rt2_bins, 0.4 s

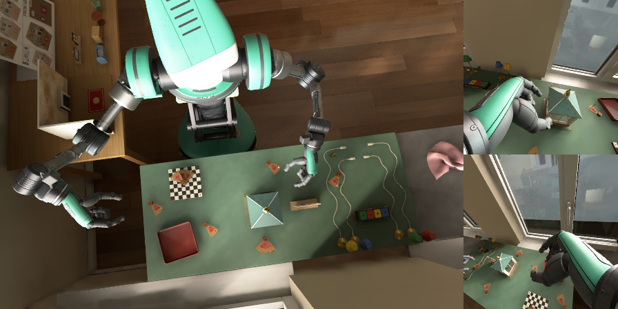R 520 -273 1257, -4 74 -67, 100 6 1, 28, tips 15 17 124, 15 76 126, 6 43 74, -10 40 66, -21 39 59. L 475 294 1014, 30 -64 -71, -91 -41 -1, 35, tips 15 -12 124, 15 -81 125, 6 -44 74, -10 -40 66, -21 -39 60. Base. Camera 543 55 2022, -18 2 -98, 12 99 0

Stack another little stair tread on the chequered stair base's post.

0 128 128 128 128 128 128 182 128 128 128 128 128 128 128 128 128 128 128 128 128 128 128 121 196 89 125 125 156 163 128 128 128 128 128 128 128 128 128 128 128 128 128 128 128 128 128 128
